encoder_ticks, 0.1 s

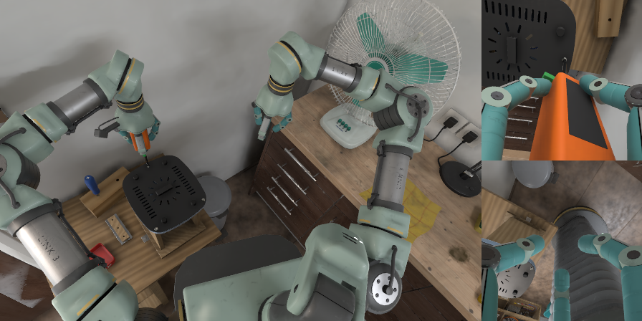R joints 118 32 -94 95 -107 122 0, 473 -148 473, 0 0 -100, -92 -39 0, 41, tips 0 -29 147, 25 14 147, -25 14 147. L joints 111 34 -97 89 -112 118 78, 523 189 410, -1 0 -100, 46 89 -1, 37, tips 0 29 146, 18 -10 145, -26 -15 146. Torso joints 379. Base. Camera 27 130 1066, 50 -25 -83, -26 -96 13
3393,2409,982,3134,827,3440,2045,41,0,-29,147,25,14,147,-25,14,147,3309,2440,948,3063,773,3385,2936,37,0,29,146,18,-10,145,-26,-15,146,379,0,0,2048

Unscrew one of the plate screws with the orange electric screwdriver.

3393,2408,981,3131,827,3440,2043,42,0,-29,147,25,14,147,-25,14,147,3299,2441,948,3064,773,3379,2939,22,0,2,133,-10,4,126,4,10,126,378,0,0,2048
